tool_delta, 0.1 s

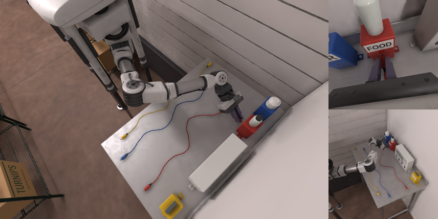R 281 754 289, 48 64 -60, -77 -2 -64, 13. Base. Camera 803, -9 90 42, 100 10 0

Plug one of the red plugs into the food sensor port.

R507500507500501500487 B500500500
